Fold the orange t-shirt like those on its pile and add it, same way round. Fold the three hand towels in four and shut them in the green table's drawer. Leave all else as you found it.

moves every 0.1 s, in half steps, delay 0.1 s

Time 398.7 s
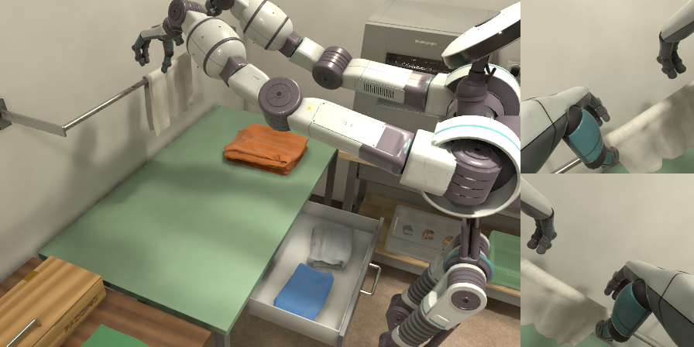C534 R431638664481598509411479541057t521519653i530596654m506597654e563641621 L408638615480598510588522459057t521480653i530403654m505403654e516626518

hold
L498500499500500500500
hold
R499500502
hold
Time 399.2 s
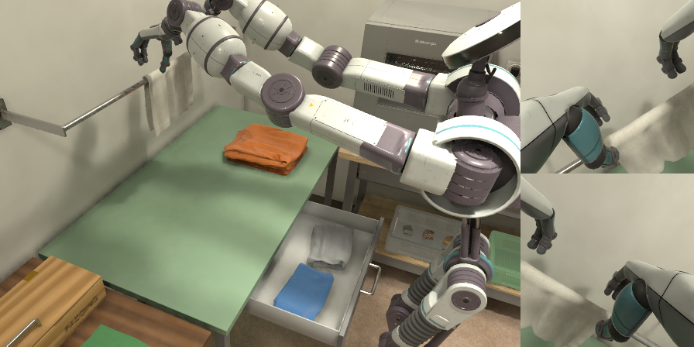C534 R430638664480597510412477541057t521519653i530596654m506597654e563641621 L407638615480597510588522459057t521480653i530403654m505403654e516625519

hold
hold
hold
L501500503
hold
hold
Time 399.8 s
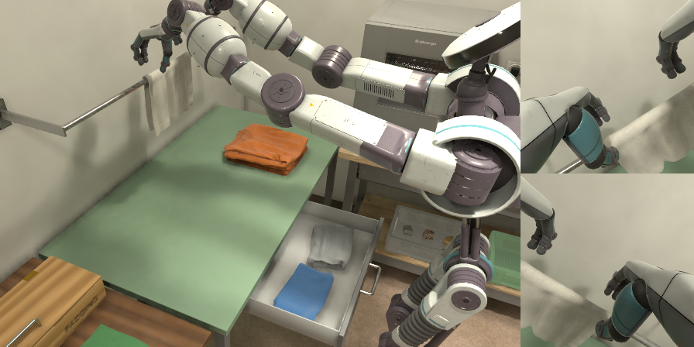C534 R430638664480597510412477541057t521519653i530596654m506597654e563641621 L408638616480597510588522459057t521480653i530403654m505403654e516625519

hold
hold
R497510501t500504500i500497500m500497500 L498508499t500496500i500503500m500503500
R495520502t500505500i500499500m500499500 L495518502t500497500i500501500m500501500
R492530503t501513499i500494500m500497500 L492528503t501488499i500507500m500503500
R492532503t500501500i500498500 L491530505t500499500i500502500
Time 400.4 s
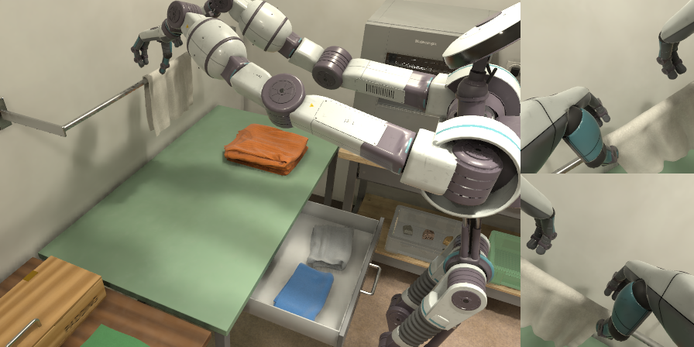C534 R430641664480597510412478541052t521523653i530595654m506595654e563642621 L407640616480597510588522459052t522477653i529405654m505405654e517626520

R492532503t500503500i500497500 L490530504t500496500i500503500e500504500
R492532503t500495500i500501500m500498500 L492530503t499504500i500499500m500501500e500498500
R493528501t500497500 L493524501t499502500
R496522500 L495518502
R497518501 L497516501
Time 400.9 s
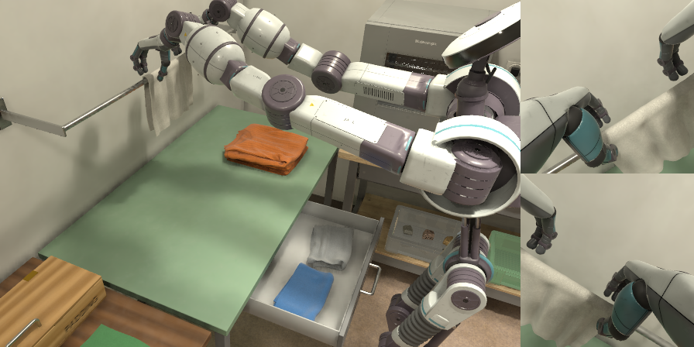C534 R428648665480597510412477541048t521524653i530593654m506592654e563645621 L405648617480597510588523459048t521476653i529407654m506407654e517627520

R497512503 L497512501e495500496
hold
hold
hold
hold
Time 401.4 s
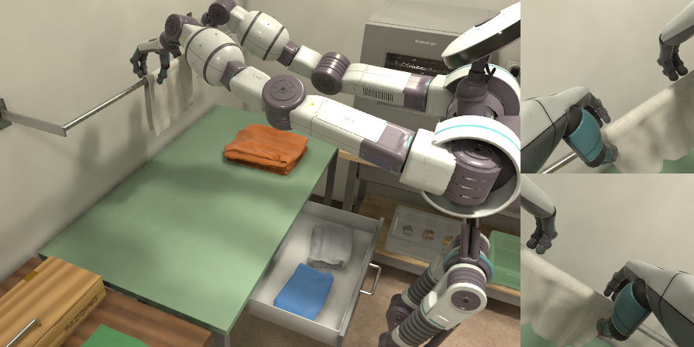C534 R427651666480597510412478541048t521524653i530593654m506592654e563647620 L404650617480597510588522459048t521476653i529407654m506407654e517627520

Rt500501500i500499500m500499500 Lt500499500i500501500m500501500
Rt500505500i500495500m500496500 Lt500496500i500504500m500505500
hold
Ri500495500m500496500 Li500504500m500505500
Rt500503500i500496500m500496500 Lt500497500i500504500m500504500
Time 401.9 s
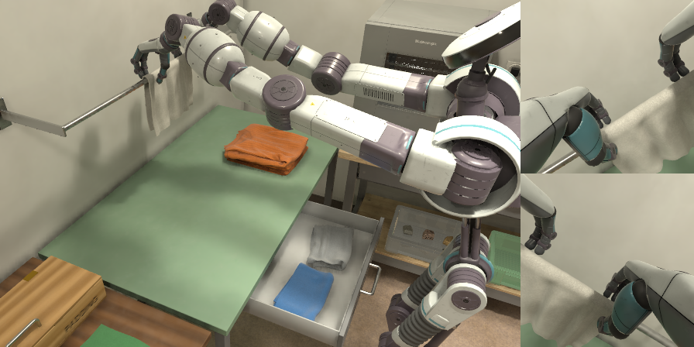C534 R427651666480597510412477541040t521528653i530588654m506589654e563647620 L404650617480597510588522459041t521472653i529411654m506412654e517627520

Rt500503500i500496500m500496500 Li500504500m500504500
Rt500503500i500495500m500496500 Lt500497500i500504500m500504500
Rt500503500i500495500m500496500 Lt500497500i500504500m500504500
Rt500503500i500495500m500495500 Lt500497500i500504500m500505500
Rt500504500i500494500m500495500 Lt500497500i500504500m500505500
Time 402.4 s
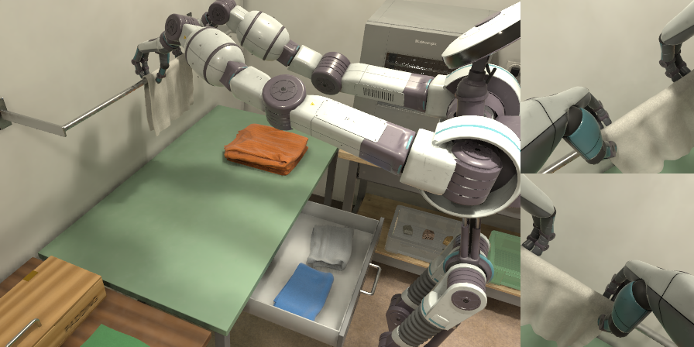C534 R427651666480597510412477541033t522531653i530584655m506584654e562647620 L404650617480597510588522459032t522469653i529416654m506417654e517627520

Ri500493500m500495500 Lt500497500i500504500m500505500
Rt500504500i500492499m500494499 Lt500497500i500504500m500505500
Rt500503500i500497499m500498499 Lt500497500i500505500m500506499
Rt500503500 Lt500496500i500506500m500501499
Rt499503500 Li500506500
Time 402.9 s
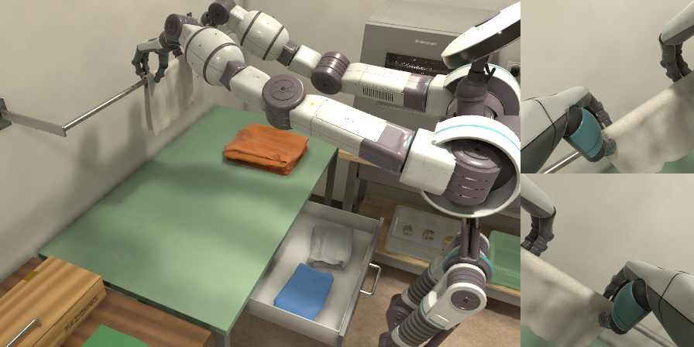C534 R427651666480597510412477541025t522536653i530581656m506582655e562646620 L404650617480597510588523459024t522465653i529420655m505420655e517627521

Rt499504500 Lt500496500i500502499
Lt500496500
Rt500504500m500498499 Lt500496500
Rt500504500 Lt500495500
Rt500505500 Li500502500
Rm500498499 Lt500499500m500501500
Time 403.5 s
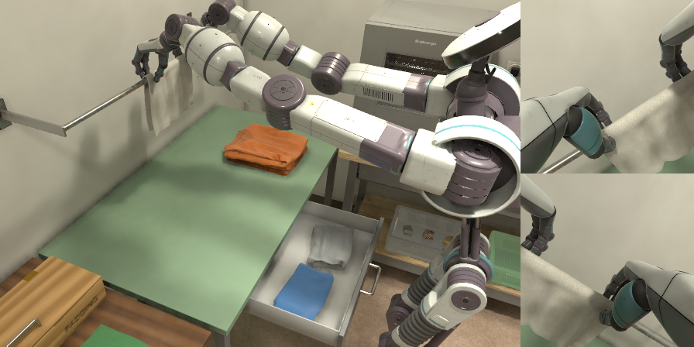C534 R427651666480597510412477541023t521540654i530583656m506583655e562647620 L404650617480597510588522459022t522461654i530419655m505419655e517627520

Rt500503499 Lt500493498i500507498m501504499
Rt501507498i500492498m500496499 Lt501486496i500512497m501507498
Rt501513496i500488497m500494498 Lt501482494i500514496m501508497
Rt502518494i500485496m500492498
hold
L502500501
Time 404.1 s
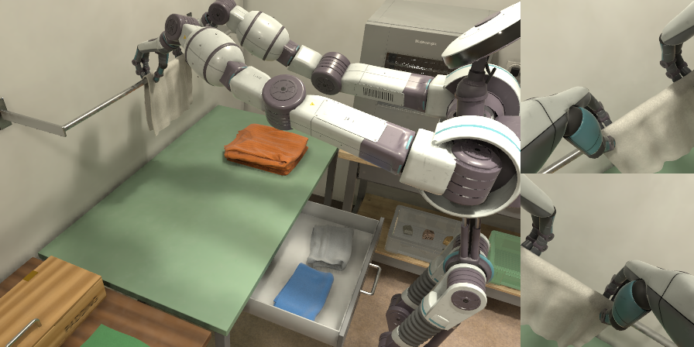C534 R427651666480597510412477541021t521542654i530583655m506583655e562647620 L404650617480597510588522459020t522460653i530420655m506420655e517627520

hold
hold
hold
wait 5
R503496499 L502496501
R503492499 L503492499
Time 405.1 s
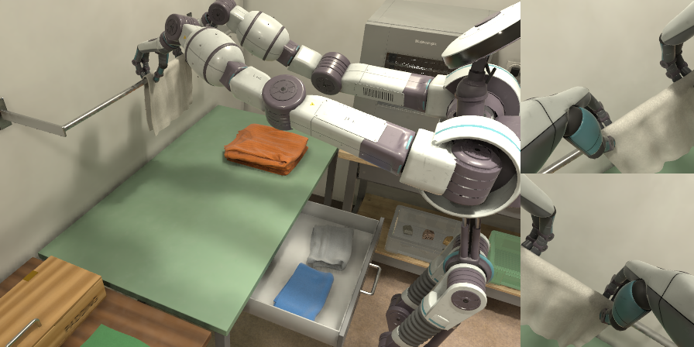C534 R427651666480597510412477541020t522542653i530582655m505583655e562647620 L404650617480597510588522459020t522460653i530420655m506420655e517627520

R503488499 L504490500
R503486499 L503488499
R503486499 L503492497
R500496500 L501498498
R495504502 L496506500
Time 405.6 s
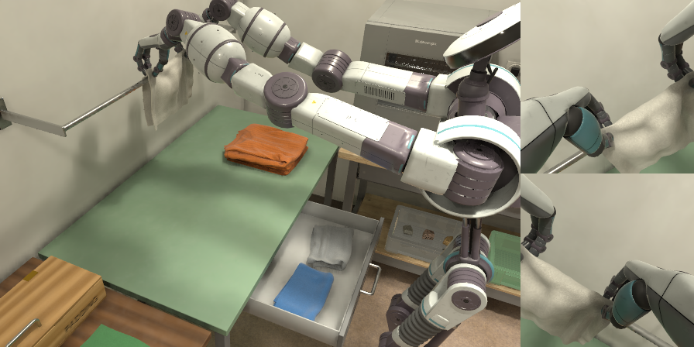C534 R428647665479597510412477541005t522551651i530574653m506577653e562644620 L406646617479597510588523459005t522451651i530426654m506425653e517626520

R495500502 L495502502
R497498501t501509497i499493498 L498500499
R500494500 L501498498i500507498
R500494500m500499499 L500496500
R500492500t501509497 L500496500
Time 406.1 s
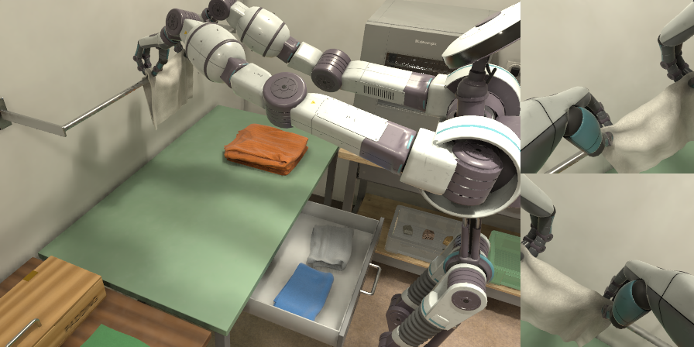C534 R427647665480597510412478541004t522551651i529574653m506576653e562644620 L405645617480597510588523459004t522450650i530426654m506425653e517626520

R502492501 L500496500
R503494499 L501496498
R503494499 L503494499
L503494499m500502500
R500494500 L501494498
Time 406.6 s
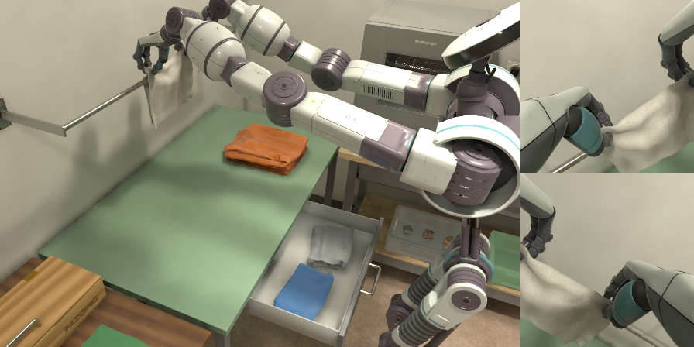C534 R428645665480597510412477541004t521551651i529574654m506576652e562643620 L405644617480597510588522459003t522450650i530427654m506425653e517625520

R500494500 L501496498t501492498i500507498
R501492498 L500494500
R503494499 L500492500
R503492499 L503490499t501492497i499508497m500503499
R503490499 L504490500
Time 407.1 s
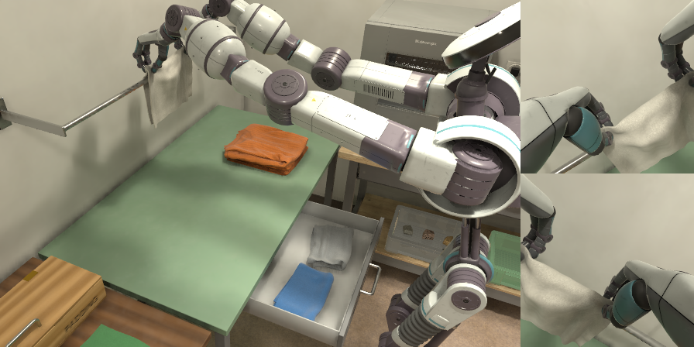C534 R428643665480597510412477541003t521551651i529574654m506576652e562642620 L406642617480597510588522459003t522449651i530427654m506426653e517624521

R503486497 L503486497
R503484497 L503484497
L503490499
hold
L500502500
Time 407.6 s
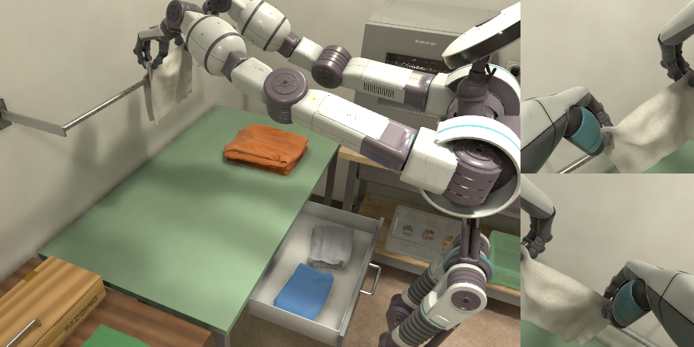C534 R429640665480597510412477541003t521551651i529574654m506576652e562640620 L407639616480597510588523459003t522450651i530427654m506426653e517622520

hold
hold
hold
hold
hold
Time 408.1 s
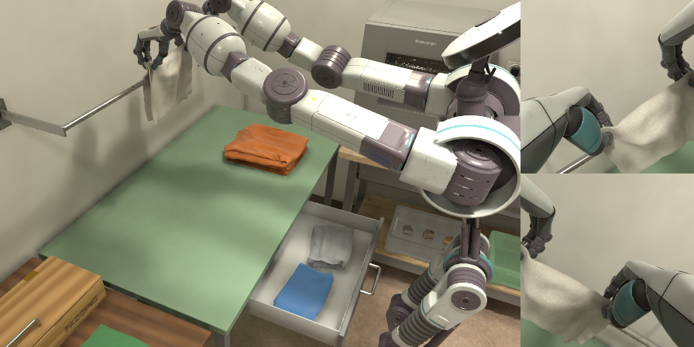C534 R429640665480597510412477541003t521551651i529574654m506576652e562641620 L406639616480597510588522459003t522450651i530427654m506426653e517622520

hold
R500500500
hold
hold
hold
hold
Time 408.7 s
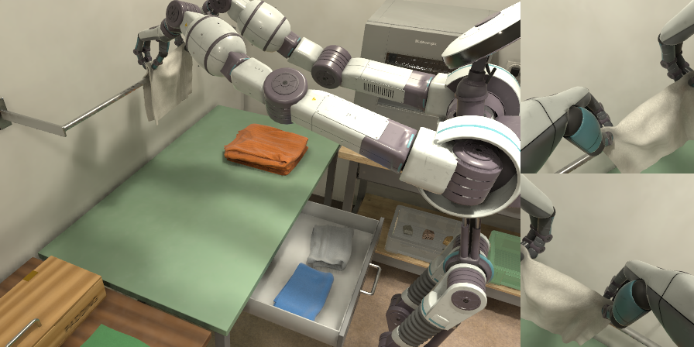C534 R429640665480597510412477541003t521551651i529574654m506576652e562641620 L406639616480597510588522459003t522450651i530427654m506426653e517622520

hold
hold
hold
hold
hold
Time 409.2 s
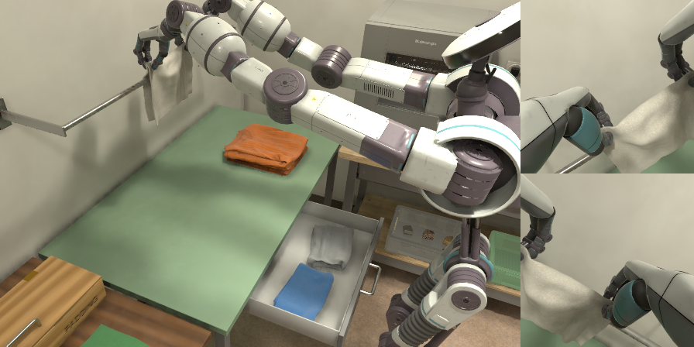C534 R429640665480597510412477541003t521551651i529574654m506576652e562641620 L406639616480597510588522459003t522450651i530427654m506426653e517622520

R510490496 L508492497
R518478493t502516494i500487496m501497499 L517484492t502484494i500513495m500505498
R524472489t503519492i500485495m501496499 L523478486t503481493i500515495m500506498
R527472488t503519492m500496499 L527474483
R530474487t503519492m500496499 L527474483t503481492i499516494
